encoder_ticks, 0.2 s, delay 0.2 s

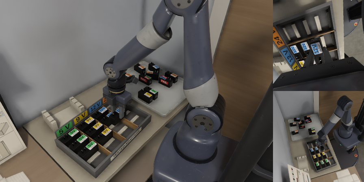R joints -3 25 113 0 42 103, 388 17 105, 0 0 -100, -99 16 0, 31. Torso joints 499. Base. Camera 52 535 705, 35 -71 -62, -89 -46 3
2013,2329,3334,2046,2531,3215,31,499,0,0,2048

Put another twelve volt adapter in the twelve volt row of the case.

2012,2381,3341,2046,2471,3217,22,499,0,0,2048
